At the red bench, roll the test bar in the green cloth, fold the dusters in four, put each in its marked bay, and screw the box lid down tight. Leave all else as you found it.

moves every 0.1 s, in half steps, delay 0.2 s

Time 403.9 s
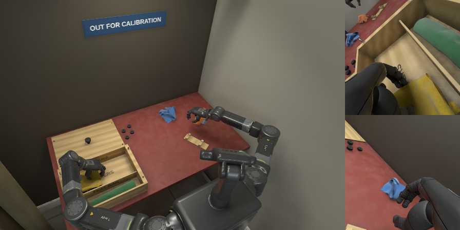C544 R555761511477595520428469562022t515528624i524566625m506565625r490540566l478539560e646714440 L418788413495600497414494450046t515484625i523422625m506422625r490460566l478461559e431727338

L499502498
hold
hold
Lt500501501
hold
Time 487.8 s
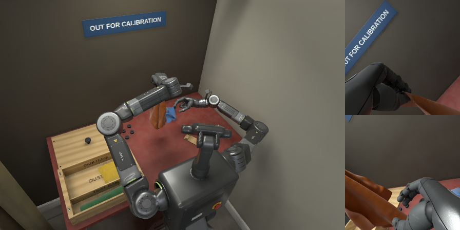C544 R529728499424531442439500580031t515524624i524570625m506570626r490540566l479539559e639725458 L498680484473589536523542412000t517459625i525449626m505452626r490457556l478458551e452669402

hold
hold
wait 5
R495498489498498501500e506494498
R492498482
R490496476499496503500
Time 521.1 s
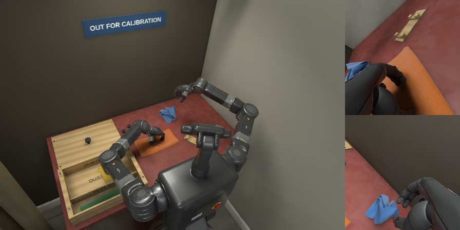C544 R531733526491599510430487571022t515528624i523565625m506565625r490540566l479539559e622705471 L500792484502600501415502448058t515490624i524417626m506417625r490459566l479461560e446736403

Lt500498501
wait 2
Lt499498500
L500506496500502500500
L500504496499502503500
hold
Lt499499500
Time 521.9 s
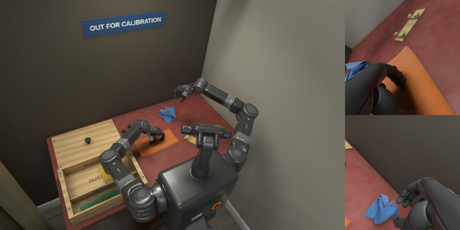C544 R531733526491599510430487571022t515528624i523565625m506565625r490540566l479539559e622705471 L500792484501600500415501448058t515490625i524417626m506417625r490459566l479461560e446736403

L498504496
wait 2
Lt500495500i500505500m500505500
hold
L500506496498500501500i500505500m500505500
Lt500496500i500505500m500505500
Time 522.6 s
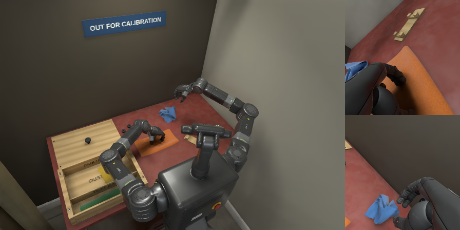C544 R531733526491599510430487571022t515528624i523565625m506565625r490540566l479539559e622705471 L500792484500600500414501448056t515489625i524418626m506418625r490459566l479461560e447736404

L500504496t500496500i500505500m500505500
Lt500496500i500505500m500505500
L498506496501500502500t500495500i500505500m500505500
Li500505500m500505500
Lt500495500i500505500m500505500
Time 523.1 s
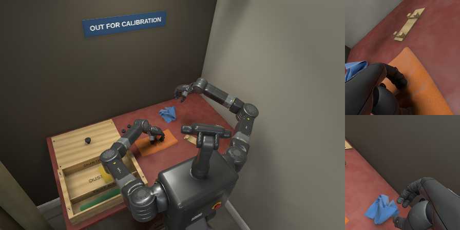C544 R531733526491599510430487571022t515528624i523565625m506565625r490540566l479539559e622705471 L500792485500600500415500448044t515485625i524425626m506426625r490459566l479461560e447735404

L498504494t500495500i500505500m500505500
Lt500494500i500505500m500505500
L498506496t500494500i500505500m500505500
Lt500494500i500505500m500505500
Lt500493500i500505500m500505500
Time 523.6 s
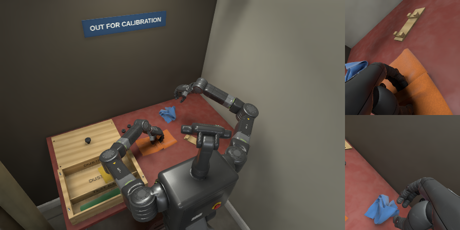C544 R531733526491599510430487571022t515528624i523565625m506565625r490540566l479539559e622705471 L500792484500600500415500448032t515479625i524431625m506433625r490459566l479461560e447735404

L498504496t500493499i500505500m500505500
Lt500493499i500506500m500505500
Lt500493500i500506500m500505500
Lt500495500i500506500m500505500
L498506494t500495500i500506500m500505500
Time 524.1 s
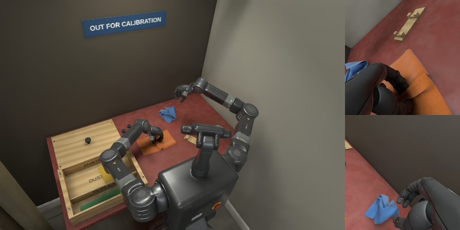C544 R531733526491599510430487571022t515528624i523565625m506565625r490540566l479539559e622705471 L500792485500600500415500448017t515472624i524439626m506440625r490459566l479461560e447735404

Lt500494500i500506500m500505500
Lt500494500i500507500m500505500
Lt500493500i500507499m500506500
L498506496i499506498m500506499
L498506496t501489497i498506498m499505498r500500499
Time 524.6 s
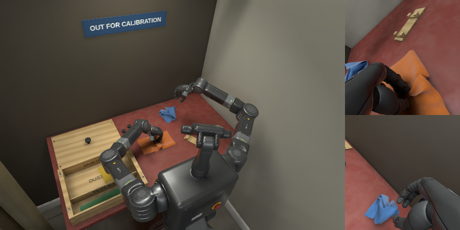C544 R531733526491599510430487571022t515528624i523565625m506565625r490540566l479539559e622705471 L500792485500600500415500448004t515466625i524447626m507447626r490459566l479461560e447735404

L498506494t502481494i497509497m499508496r500500497l500500498
Lt502475491i496512495m498511494
Lr500500497l501500497
L498504496r500500497
Ll501499497
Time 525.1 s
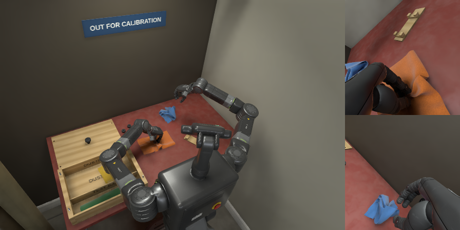C544 R531733526491599510430487571022t515528624i523565625m506565625r490540566l479539559e622705471 L500792485500600500415500448001t514466626i525450626m506449626r490460564l479461558e447735404

Lr500500497
Ll500500498
Lr500499497l500500498
L499498498l500500498
L498498496r500499498l500499498
L498496496r500499498
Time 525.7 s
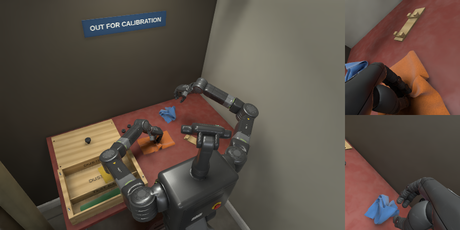C544 R531733526491599510430487571022t515528624i523565625m506565625r490540566l479539559e622705471 L500792485499600500415500448001t514466626i525450626m504449626r490459559l479460553e447735404

L498490496l500499499
L500482496r499499499l500499499
L500474496r499499499
L499468498
L499464498
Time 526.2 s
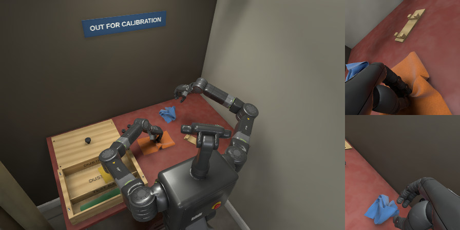C544 R531733526491599510430487571022t515528624i523565625m506565625r490540566l479539559e622705471 L500790484499600500415499448001t514466626i525450625m504449626r490458556l478459551e446734404

L498460496
L498458496
L498456496
L500454496
L501450497
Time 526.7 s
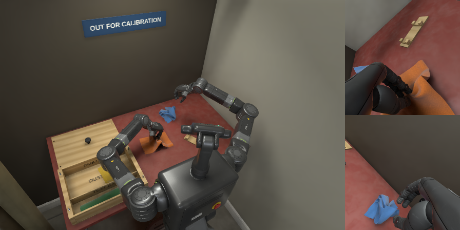C544 R531733526491599510430487571022t515528624i523565625m506565625r490540566l479539559e622705471 L500780484499600500415499448001t514466626i525451625m504449626r490458556l478459551e444730404

L502450495e495470504
L502448495
L501450493
L501450493
L501450493
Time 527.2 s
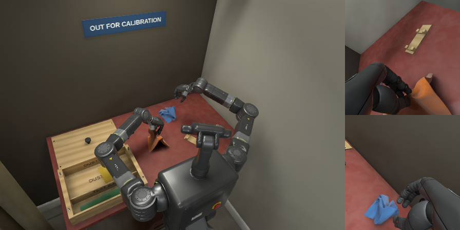C544 R531733526491599510430487571022t515528624i523565625m506565625r490540566l479539559e622705471 L500768484499600500415499448001t514466626i525451625m504449626r490458556l478459551e443724405

L501448493
L502450490
L504450490
L503452488
L503454488e496472500
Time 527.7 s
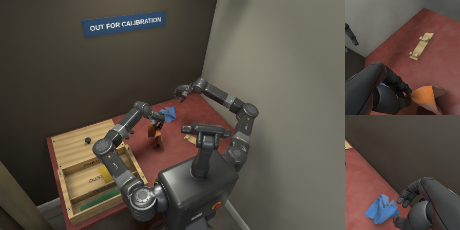C544 R531733526491599510430487571022t515528624i523565625m506565625r490540566l479539559e622705471 L501755482499600500415499448001t514466626i525451625m504449626r490458556l478459551e442718405

L503460488
L504466490
L503478492
hold
hold
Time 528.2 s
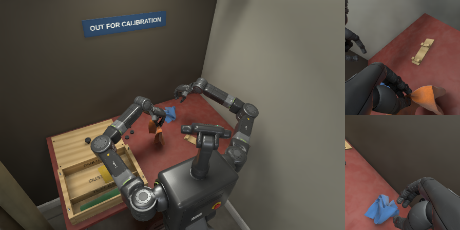C544 R531733526491599510430487571022t515528624i523565625m506565625r490540566l479539559e622705471 L502746480499600500415499448001t514466626i525450625m504449626r490458556l478459551e440712405

hold
hold
hold
hold
hold
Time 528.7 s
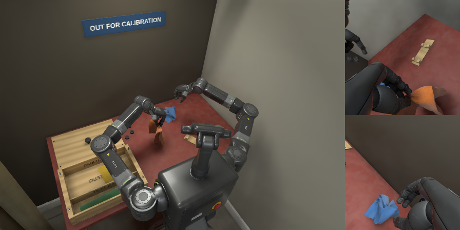C544 R531733526491599510430487571022t515528624i523565625m506565625r490540566l479539559e622705471 L502745480499600500415499448001t514466626i525450625m504449626r490458556l478459551e441711405

hold
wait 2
L497490493
L493484488
L489480483
L490482480
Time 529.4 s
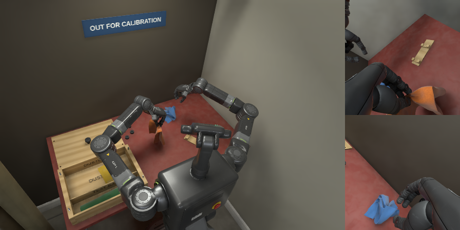C544 R531733527491599510430487571022t515528624i523565625m506565625r490540566l479539559e622705471 L502744480499600500415499448001t514466626i525450625m504449626r490458556l478459551e440711405

L488482481499502498500
L487480479
L486478478
L486478478
L485478476
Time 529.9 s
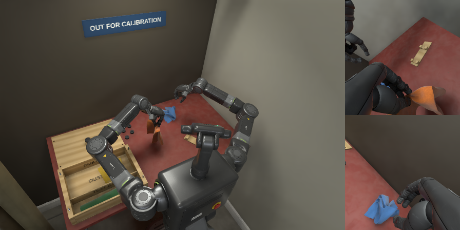C544 R531733526491599510430487571022t515528624i523565625m506565625r490540566l479539559e622705471 L499740475500600500414500449001t514466626i525450625m504449626r490458556l478459551e437710402

L482478473500502500500
L479478470
L476478469
L475480467
L474482463e474492470
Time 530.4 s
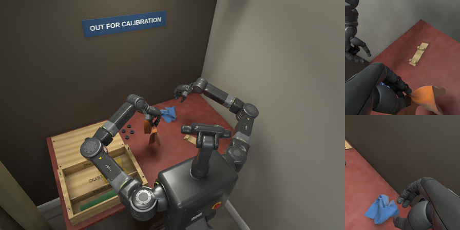C544 R531733526491599510430487571022t515528624i523565625m506565625r490540566l479539559e622705471 L494735469500600500414500449001t514466626i525450625m504449626r490458556l478459551e432708398

L470484460e473492466
L465486458e470496460
L462488457
L459490454
L456492453
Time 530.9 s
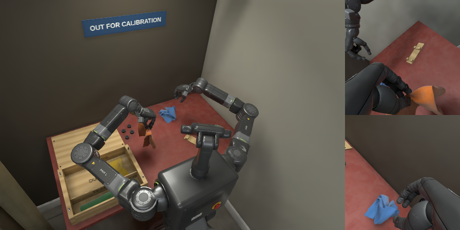C544 R531733526491599510430487571022t515528624i523565625m506565625r490540566l479539559e622705471 L487731460500600500414500449001t514466626i525450625m504449626r490458556l478459551e425707389

L454494452
L451496451
L451498451
L448498453
L446498453e478502442
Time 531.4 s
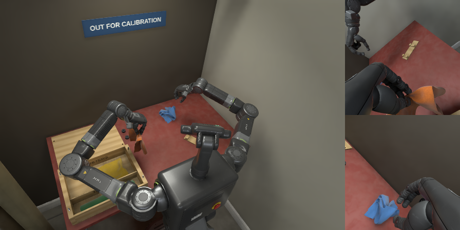C544 R531733526491599510430487571022t515528624i523565625m506565625r490540566l479539559e622705471 L475730448500600500414500449001t514466626i525450625m504449626r490458556l478459551e418708377

L446500453e480500443
L445500458e484502446
L449504461
L453506466
L457510470r500499500
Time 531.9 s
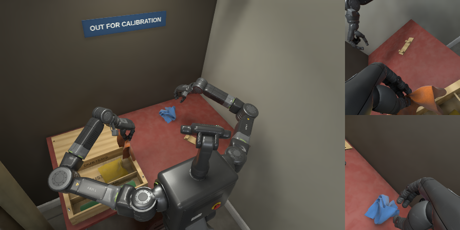C544 R531733526491599510430487571022t515528624i523565625m506565625r490540566l479539559e622706471 L461730437500600500414500449001t514466626i525450625m504449626r490458556l478459551e413709362

L461514473
L467520477
L474524480
L481528486
L486530488
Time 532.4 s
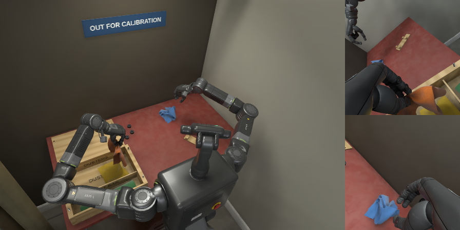C544 R531733526491599510430487571022t515528624i523565625m506565625r490540566l479539559e622705471 L451734431500600500414500449001t514466626i525450625m504449626r490457556l478459551e411712352

L490532491
L493532494
L494532496
L496530495
L498528496
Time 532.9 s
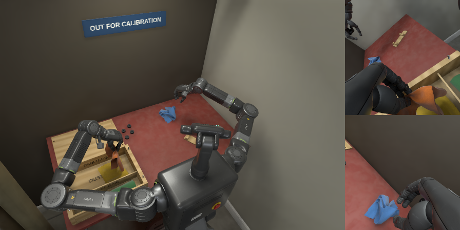C544 R531733526491599510430487571022t515528624i523565625m506565625r490540566l479539559e622705471 L448743429500600500414500450001t514466626i525450625m504449626r490457556l478459551e410715347

L498528496e500506489
L495532493e500504489
L491534493
L488534492
R501496497 L487530490
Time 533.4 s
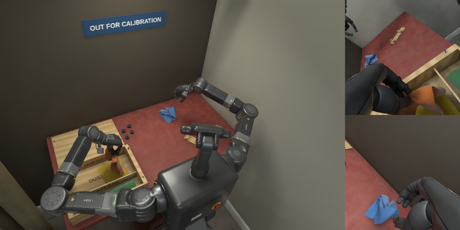C544 R531733526491599510430487571022t515528624i523565625m506565625r490540566l479539559e622705471 L446751428500600500414500450001t514466626i525450625m504449626r490457556l478459551e410717345

L486524488
L484518487
L479512487
L479506485
L479504485
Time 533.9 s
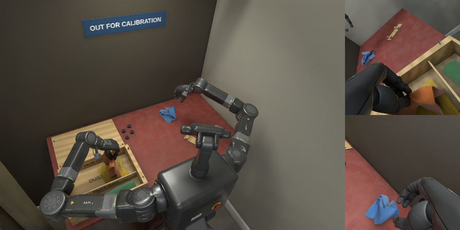C544 R531733526491599510430487571022t515528624i523565625m506565625r490540566l479539559e622705471 L442759425500600500414500450001t514466626i525450625m504449626r490457556l478459551e410719341

L476504484
L473504483
L475502482
L475502482
L473504483
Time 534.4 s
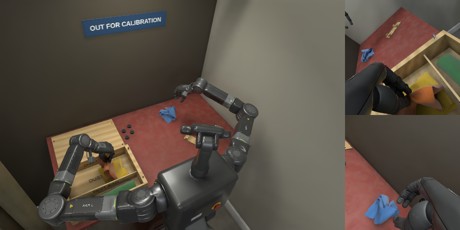C544 R531733526491599510430487571022t515528624i523565625m506565625r490540566l479539559e622705471 L436760422500600500414500450001t514466626i525450625m504449626r490457556l478459551e411719337

L473508483
L473510483
L473510481
L473512481
L473514481
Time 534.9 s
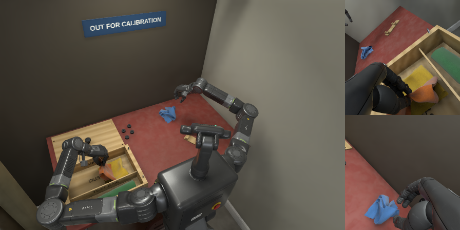C544 R531733526491599510430487571022t515528624i523565625m506565625r490540566l479539559e622705471 L428763418500600500414500450001t514466626i525450625m504449626r490457556l478459551e411719333

L473514483
L473514483
L473514483
L473514483
L475514482
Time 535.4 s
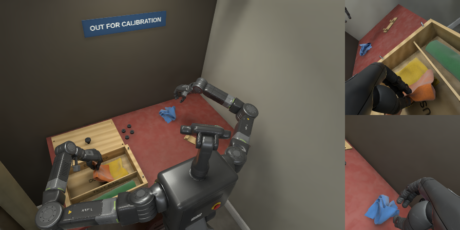C544 R531733526491599510430487571022t515528624i523565625m506565625r490540566l479539559e622705471 L421767414500600500414500450001t514466626i525450625m504449626r490457556l478459551e411719329

L475514482e501494491
L475516482
L473514483
L476514484
L485506489
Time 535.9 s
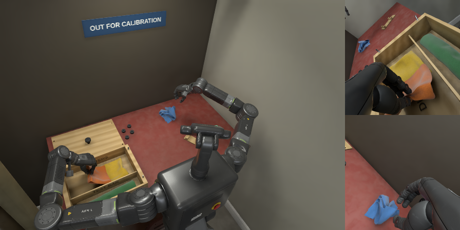C544 R531733526491599510430487571022t515528624i523565625m506565625r490540566l479539559e622705471 L414771409500600500414500449001t514466626i525450625m504449626r490457556l478459551e412719327

hold
hold
R502498499501500502500
hold
hold
hold
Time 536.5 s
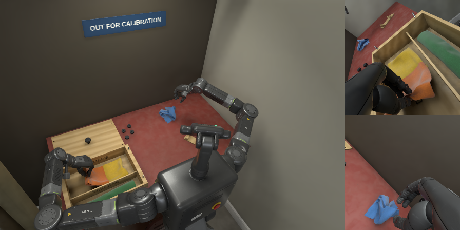C544 R531733526491599510430486571022t515528624i523565625m506565625r490540566l479539559e622706471 L411773408500600500414500450001t514466626i525450625m504449626r490457556l478459551e412719326

hold
L505498502
hold
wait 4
L498500496
L496502495
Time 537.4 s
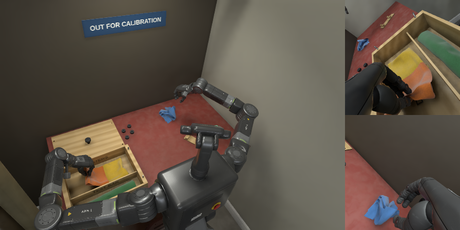C544 R531733526491599510430486571022t515528624i523565625m506565625r490540566l479539559e622706471 L412773408500600500414500450001t514466626i525450625m504449626r490457556l478459551e412719327

L493504494
L493504494
L493504494502502499500
L493504494
L493504494500500500500
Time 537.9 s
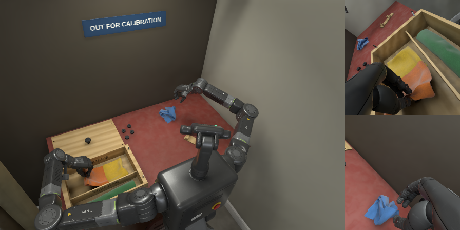C544 R531733526491599510430486571022t515528624i523565625m506565625r490540566l479539559e622706471 L410774407500600500414500450001t514466626i525450625m504449626r490457556l478459551e412720326

L493504494
L493504494
L493506494
L493506494
L493506494
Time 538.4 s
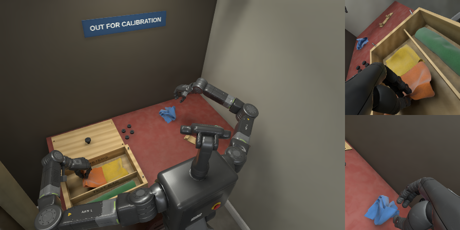C544 R531733526491599510430486571022t515528624i523565625m506565625r490540566l479539559e622706471 L408776406501600500413501450001t514466626i525450625m504449626r490457556l478459551e412720326

L493504494
L493504494
L493504494
L493506494
L493506494
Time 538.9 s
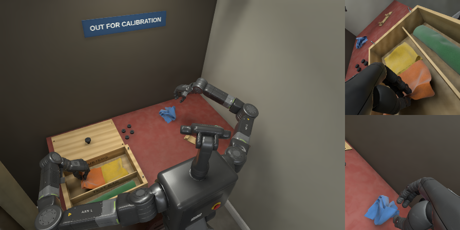C544 R531733526491599510430486571022t515528624i523565625m506565625r490540566l479539559e622706471 L405778405501600500413501450001t514466626i525450625m504449626r490457556l478459551e412720326

L493506494
L494504496
L494506496
L495506493
L495506493
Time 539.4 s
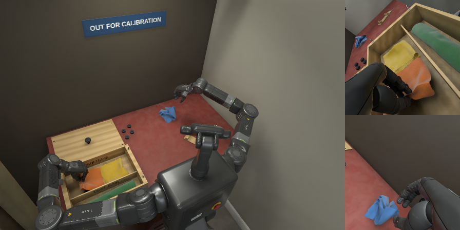C544 R531733526491599510430486571022t515528624i523565625m506565625r490540566l479539559e622706471 L403780404501600500413501450001t514466626i525450625m504449626r490457556l478459551e412721326

L495506493
L494506496
L494506496
L494506496
L495506493
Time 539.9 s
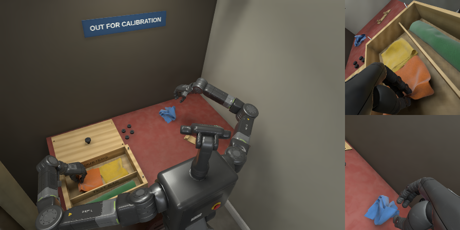C544 R531733526491599510430486571022t515528624i523565625m506565625r490540566l479539559e622706471 L401782403501600500413501450001t514466626i525450625m504449626r490457556l478459551e412722327

L495506493
L495506493
L496508495
L496508495
L496508495
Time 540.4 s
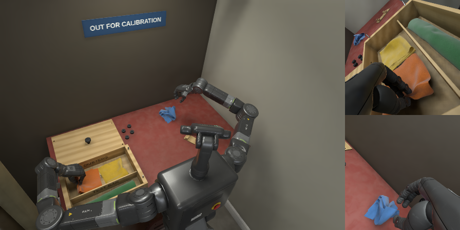C544 R531733526491599510430486571022t515528624i523565625m506565625r490540566l479539559e622706471 L400784402501600500413501450001t514466626i525450625m504449626r490457556l478459551e412722327

L497504497
hold
hold
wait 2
Lt503480493i496507497m501508495r500501501l500500501
Lt502491496i499498499m501498497r500500503
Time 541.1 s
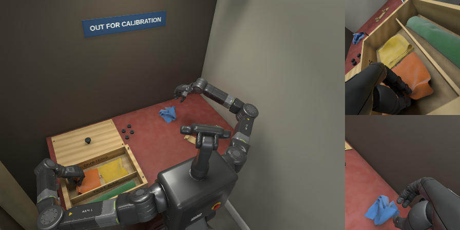C544 R531733526491599510430486571022t515528624i523565625m506565625r490540566l479539559e622706471 L399786401501600500413501450001t514466626i525450625m504449626r490457556l478459551e412723327

Lt501502498i500488501m502490499r500502508l501502504
Lt501505499i500487501m501489500r500501505l501502507
Lt500507500i499489499m501490500
Lt500504500i499496499m500496500r500500502
Lt500501500l500500502
